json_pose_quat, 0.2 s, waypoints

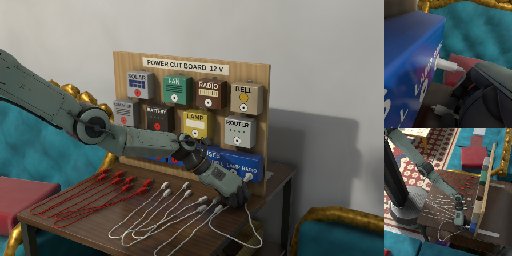R 764 -351 -1, 41 -8 -91, -13 -99 3, 0, tips 23 44 129, 25 69 131, 8 52 81, -13 49 72. Base. Camera -471 -949 694, 81 50 -31, 52 -85 -1
{"arm": {"position": [0.764, -0.351, -0.001], "rotation": [0.029, 0.975, -0.059, 0.214], "gripper": 0.000, "thumb": [0.023, 0.044, 0.129], "index": [0.025, 0.069, 0.131], "middle": [0.008, 0.052, 0.081], "ring": [-0.013, 0.049, 0.072]}, "base": [0.000, 0.000, 0.000]}

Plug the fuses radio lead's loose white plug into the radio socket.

{"arm": {"position": [0.759, -0.352, 0.006], "rotation": [0.029, 0.975, -0.059, 0.213], "thumb": [0.024, 0.054, 0.124], "index": [0.027, 0.059, 0.126], "middle": [0.008, 0.052, 0.077], "ring": [-0.014, 0.050, 0.069]}}
